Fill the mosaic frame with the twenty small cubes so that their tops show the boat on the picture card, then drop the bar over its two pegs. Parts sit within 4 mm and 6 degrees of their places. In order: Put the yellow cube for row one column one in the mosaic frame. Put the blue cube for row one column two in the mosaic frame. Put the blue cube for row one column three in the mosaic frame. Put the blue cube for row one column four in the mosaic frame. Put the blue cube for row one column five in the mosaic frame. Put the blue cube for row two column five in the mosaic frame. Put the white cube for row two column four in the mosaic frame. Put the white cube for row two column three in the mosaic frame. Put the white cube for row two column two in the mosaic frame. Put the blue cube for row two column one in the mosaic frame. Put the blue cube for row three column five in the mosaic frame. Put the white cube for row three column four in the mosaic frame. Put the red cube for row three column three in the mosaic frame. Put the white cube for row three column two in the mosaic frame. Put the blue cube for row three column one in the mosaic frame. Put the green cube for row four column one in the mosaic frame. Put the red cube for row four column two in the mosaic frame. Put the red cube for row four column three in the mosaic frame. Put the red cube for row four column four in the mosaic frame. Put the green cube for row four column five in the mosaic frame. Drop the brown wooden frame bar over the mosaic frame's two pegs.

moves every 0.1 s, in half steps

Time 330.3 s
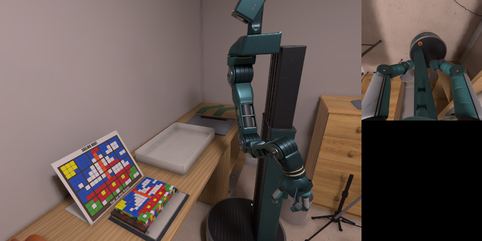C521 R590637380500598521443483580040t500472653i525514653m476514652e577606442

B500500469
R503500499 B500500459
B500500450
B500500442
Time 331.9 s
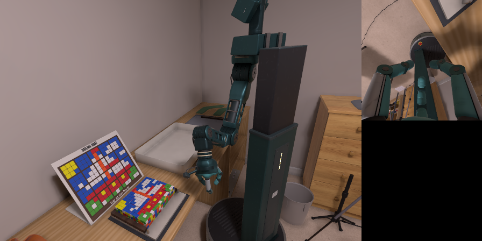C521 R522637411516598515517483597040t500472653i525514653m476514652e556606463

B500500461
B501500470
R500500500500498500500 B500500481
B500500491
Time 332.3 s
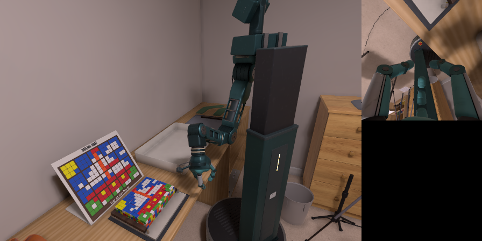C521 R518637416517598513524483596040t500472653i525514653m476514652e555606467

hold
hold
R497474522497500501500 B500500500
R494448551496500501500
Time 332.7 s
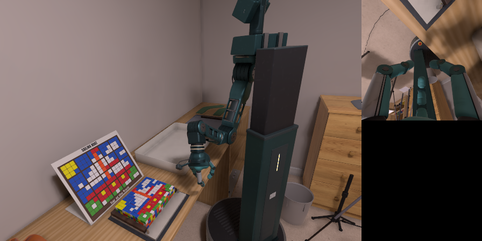C521 R517635418516598513524483596040t500472653i525514653m476514652e555606468

R491442583492500504500
R485450608489500509500
R473470619486494517500
R460486620487486527500
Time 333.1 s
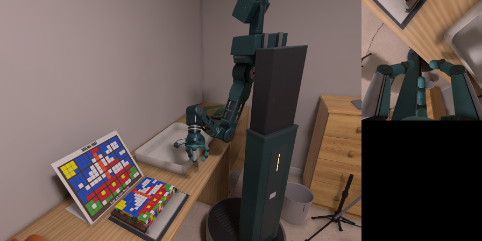C521 R512624442505600503522496597040t500472653i525514653m476514652e556610479

R441492607494476540500
R422492595500470548500
R411494583510466549500
R408494580520464550500
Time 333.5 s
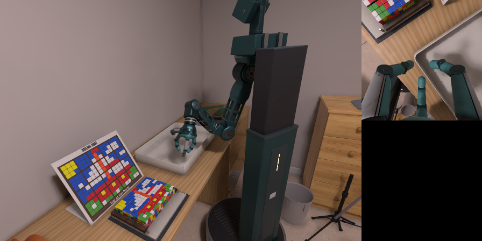C521 R494623463470595502500498600040t500472653i525514653m476514652e559612489

R407494582529464547500
R412494586537466543500
R417494589542466539500
R424494595549468532500
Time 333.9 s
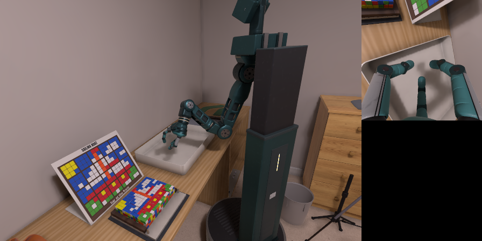C521 R477621480444582513481472594040t500472653i525514653m476514652e556611493

R432496602553470525500
R441496607557470520500
R451496615559472512500
R463496618561476505500
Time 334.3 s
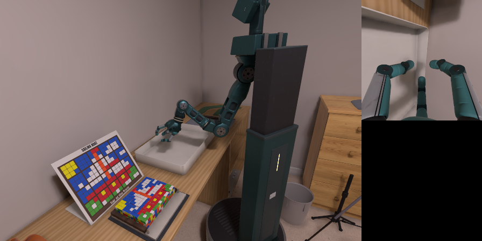C521 R462620507427562530468430564040t500472653i525514653m476514652e553610497

R477498621562478496500
R489498622562478488500
R503498623560478481500
R516500622556480476500
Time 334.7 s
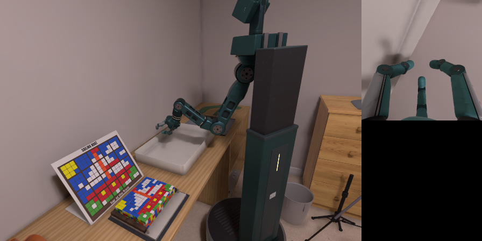C521 R461619534426553543452415522040t500472653i525514653m476514652e550609502

R531500621552480468500
R545498617549480463500
R559498611543480457500
R573500603538480453500
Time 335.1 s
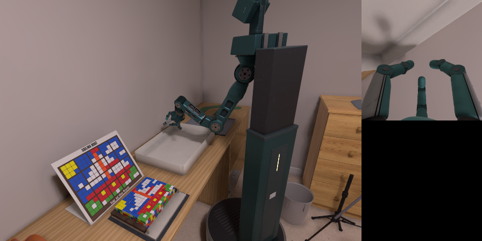C521 R472619560435557550429431485040t500472653i525514653m476514652e550608507

R584502594530478451500
R593504584523476448500
R601502574515474446500
R608502563509474446500
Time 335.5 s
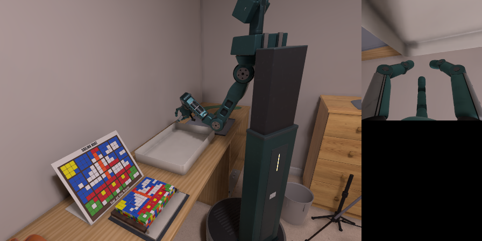C521 R493620577450573547414466462040t500472653i525514653m476514652e553608513

R613504553501472450500
R617506541494470452500
R620506532487466454500
R622506526480466456500
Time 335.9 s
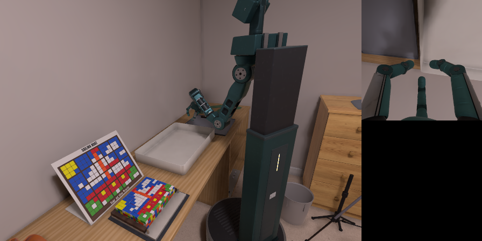C521 R520622585469590532419493442040t500472653i525514653m476514652e559609519

R623508522474466462500
R621508521470464468500
R619508527469464473500
R618506537469466480500
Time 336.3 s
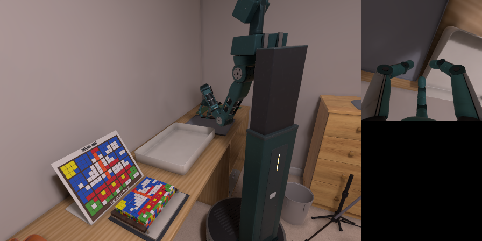C521 R547624590485599504435493424040t500472653i525514653m476514652e566608527

R610502558475472486500
R600502576482476490500
R589506589490482491500
R581512597499488491500
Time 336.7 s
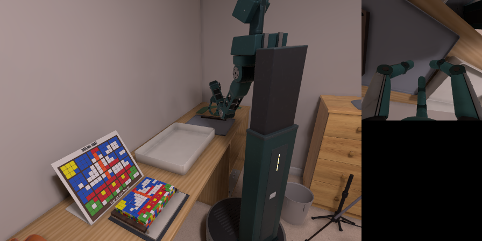C521 R566625604492599490447487416040t500472653i525514653m476514652e574602541

R573522601503492490500
R571532602507494492500
R571542602509496490500
R570548598510496488500
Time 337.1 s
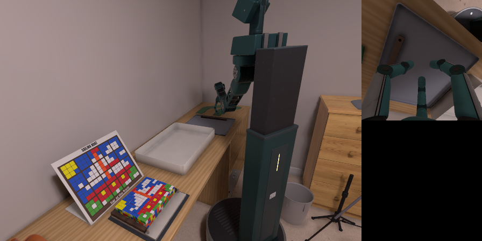C521 R585633629500600492451493413040t500472653i525514653m476514652e580594553

R560552582509496490500
R545556563509498492500
R526562538
R509560518505500497500
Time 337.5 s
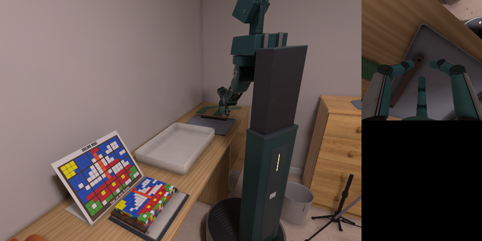C521 R594646640504600495452498412040t500472653i525514653m476514652e584586561

R500538506
R497512503
R496502501
hold
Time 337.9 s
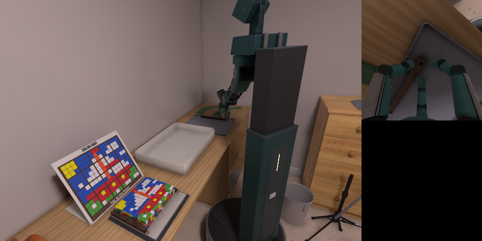C521 R594649641505600497452500412040t500472653i525514653m476514652e584585561

hold
hold
R498514499502500501500
R498526499
R499528497
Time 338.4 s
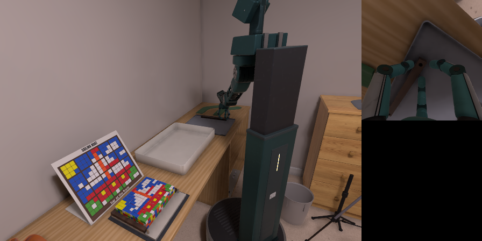C521 R594652640504600498452500412040t500472653i525514653m476514652e584586561

R500522500
R500516500
R500510500
hold
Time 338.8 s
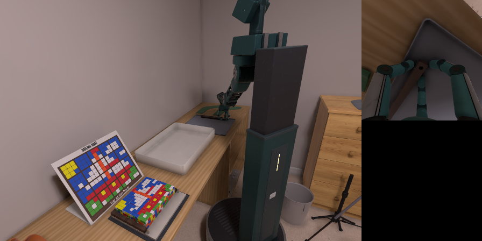C521 R594655641504600498452500412039t500472653i525514653m476514652e584585562

Rm499501501
Rt500500499
Rt500506500i495497500m503498501
Rt500506500m508496501
Rt500505500i495497500m503498501
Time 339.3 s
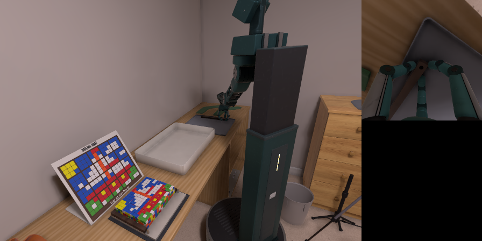C521 R594655641504600498452501412031t500476653i521512653m480512653e584585562

Rt500503499i495497499
Rt500505498i495497498m504498498
Rt500511495i489493494m512493494
Rt500516493i483490490m518489490
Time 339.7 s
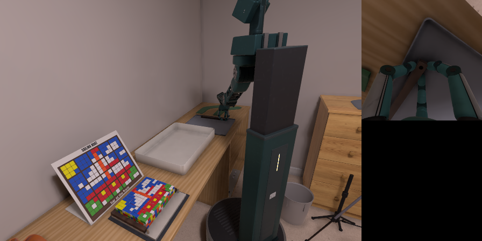C521 R594655641504600498452501412025t500477652i517510651m483510651e584585562

Rt500517493i482490490m518490491
Ri485491492m515491492
Ri485492492m514492492
Rt500518492
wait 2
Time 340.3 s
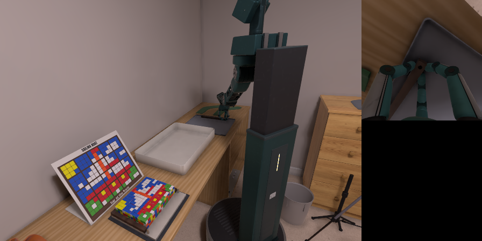C521 R594655641505600499452501412020t500476653i514508650m486508650e584585561

R503484499
R501460498
R494438494i489493493m511493494
R483432482
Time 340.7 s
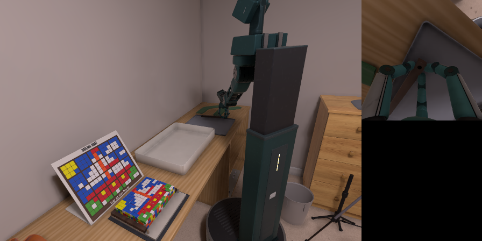C521 R594647640505600498452501412019t500475653i512507649m488507649e583587560

R461432456500496500500
R439436433500494500500i490493493m509493494
R427438412500494500500i490493493m509493494
R424440403498494499500i490492494m509493494
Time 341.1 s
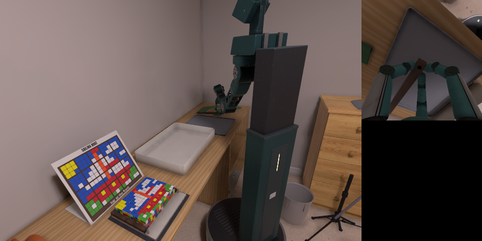C521 R582633627505600499455502411019t500475653i512507649m488507649e578597549

R426446397498492499500i491492494m509493494
R428458396498492499500i491492494m508493494
R431476394498490499500t500520491i491492494m508492494
R431492394500488500500i491492494m508492494
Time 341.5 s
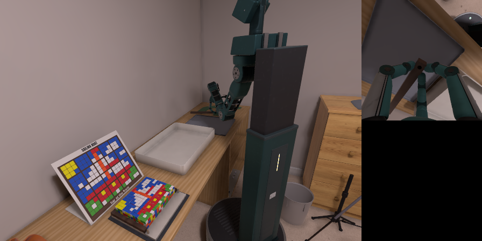C521 R566624604506600500461502408019t500475653i512507649m488507649e572605536

R433500393499486502500i491491494m508492494
R435502394497484501500i491491494m508492494
R438502399498480499500i491491494m508492494
R438502403500478500500i492491494m507492495
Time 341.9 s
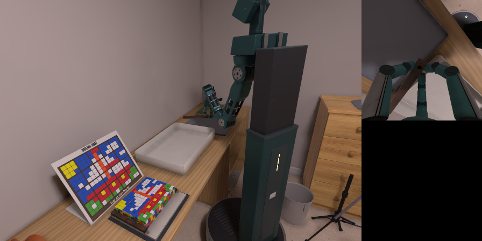C521 R552624581506600501473503404019t500475653i512507649m488507649e569611521

R441502408500476500500i492490494m507491495
R442502412500474500500i492490494m507491495
R440500416499472502500i492490494m507491495
R440500418499470502500i492490494m507491494
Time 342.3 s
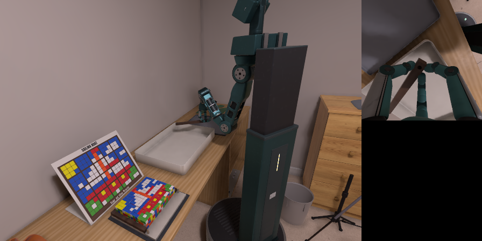C521 R539624562505600504492504400019t500475653i512507649m488507649e569613510

R442500419500468500500i493490495m507491495
R441502421500468500500i493490495m507491495
R441502421499468502500i493490495m506491495
R442500419499466502500i493489495m506491495
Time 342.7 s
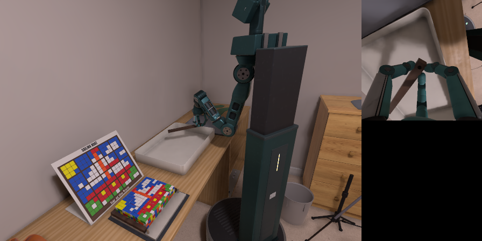C521 R526624544504600506516505401019t500475653i512507649m488507649e568614503

R444500417499466502500i493489495m506490495
R445500414499466502500i493489495m506490495
R448500412499466502500i494489494m506490495
R449500408499466502500i494489494m506490495
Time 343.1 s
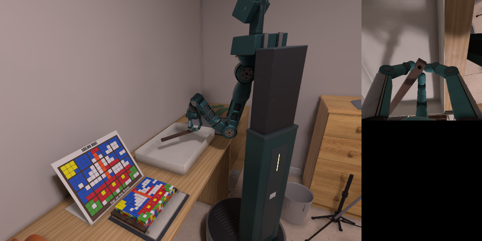C521 R514624526502600507541506409019t500475653i512507650m488507649e566614498

R451500403499468502500i494489494m505490495
R454500400499470502500i494489495m505490496
R459500397499472502500i494489495m505490496
R461500391499472504500t500521490i494489495m505490495
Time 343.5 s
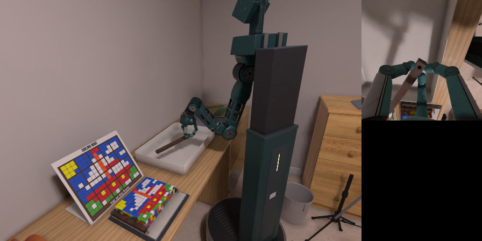C521 R504624504500600508561507421019t500475653i512507649m488507650e562613492

R463500385499474502500i495489495m505490495
R464498382497476501500i495489495m504490495
R468498377497478501500i495489495m504490495
R470500375499480502500i495489495m504490495
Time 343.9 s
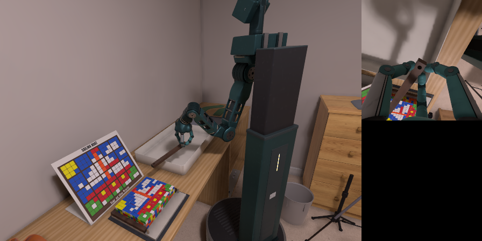C521 R497624478498600508575507434019t500475653i512507649m488507649e557611482

R473500374499484502500i495489495m504490496
R477500373499486502500i495489495m504490496
R480502372499486502500i496489495m504490496
R483506373497488501500i496489495m503490496
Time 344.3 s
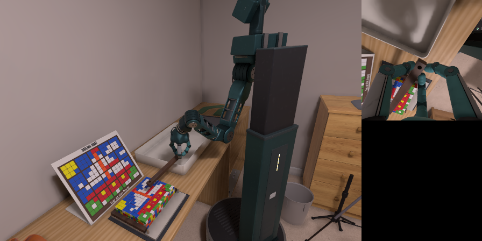C521 R492624450496599509582509443019t500475653i512507649m488507649e551605469

R490514373497490503500i496488495m503490496
R495522377497490501500i496488496m503490496
R500530393497492501500i496488496m503490496
R504536413497494501500i496488496m503490496
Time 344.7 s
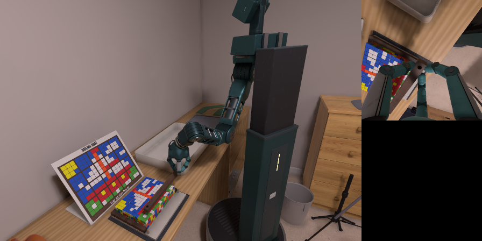C521 R490629424495599509586509449019t500475653i512507649m488507649e549598456

R502542446497496501500i496488496m503490497
R501540475i496488496m502490497
R500526494i496489496m502489497
Ri496489496m502489496
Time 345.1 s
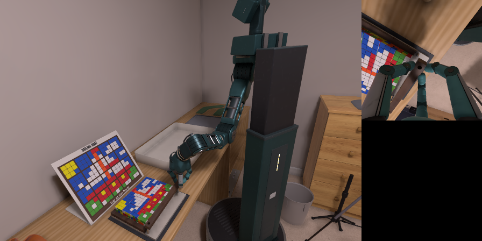C521 R491637416494600508587509451019t500475653i513507649m488507649e550596453

Ri496489496m502489496
Ri496489496m502489496
Ri496489496m502489496
Ri496489496m502489497
Ri496489496m502489497
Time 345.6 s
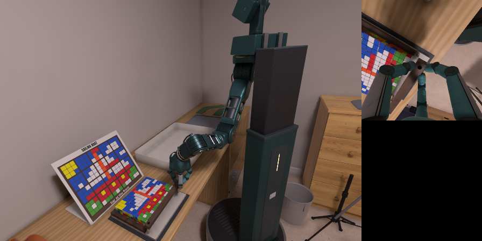C521 R491637416494600508586509451019t500475653i513507649m488507649e550597453

Ri496489496m502489497
R498500499i496489496m502489496
R489506503499498496500i496489496m502489496
R479512508499498491500i496489496m502489496
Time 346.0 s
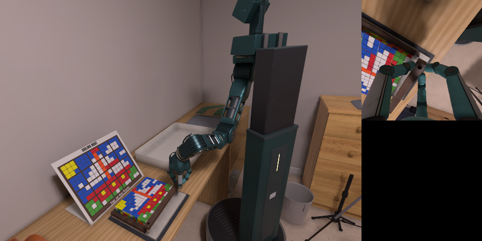C521 R490637416495600507587508451019t500475653i513507649m488507649e549596453

R483514507500500494500i497489496m502489497
R493510502501500498500i497489496m502489497
R501508498503500499500i497489496m502489497
R501508498504500499500i497489496m502489496
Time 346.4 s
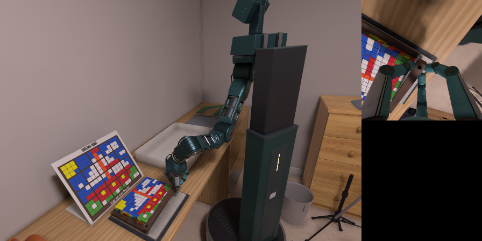C521 R488640417499600508587505451019t500475653i513507649m488507650e547595452

R501508498i497489496m502489496
R500508500t500522490i497489496m502489496
R500506500501500498500i497489496m502489496
Ri497489496m502489496
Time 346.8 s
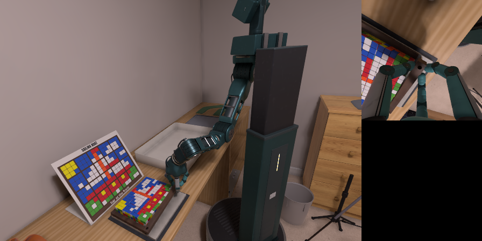C521 R488642417500599510587505451019t500475653i513507649m488507649e546594452

Ri497489496m502489496
Ri497489496m502489496
Ri497489496m502489496
Ri497489496m502489496
Rt500520490i498490497m501490497
R501500503t500518492i499492498m500493499
R503498505t500516493i500494499m498494499
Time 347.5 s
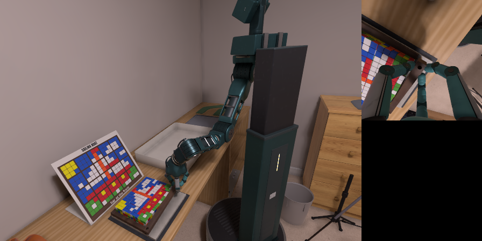C521 R488642417500599510587505451019t500475653i513507649m487507649e546594452

R504498508497500501500t500514494i501495500m498495500
R507498513497500501500i502496500m498496500
R509498518497500501500t500513495i502496500m498496500
R511498518497500501500i501496500m499496500
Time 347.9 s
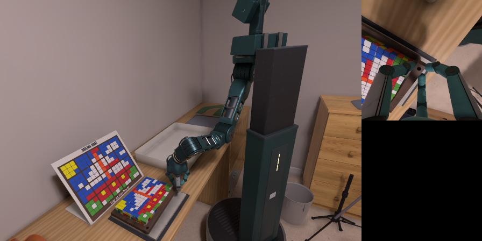C521 R489641419499600508587505451022t500476653i515509650m485509651e548596454

R508500513t500511496i500496499m500495499
Ri499496499m502495498
Ri499497499m505493497
Ri500497499m506493496
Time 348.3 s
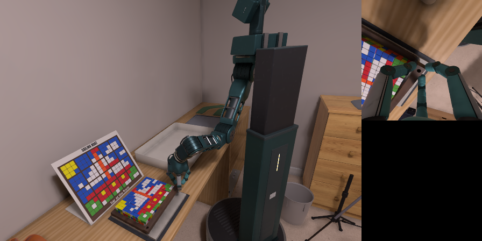C521 R489641419498600507587505452023t500478652i515509651m482510652e549597455

Rt500508497i499497500m505493497
Ri499497499m505493497
Ri499497499m505493497
Ri499498499m505493497
R499500504i499498499m506493497
R496506505498500499500i499498499m506493497
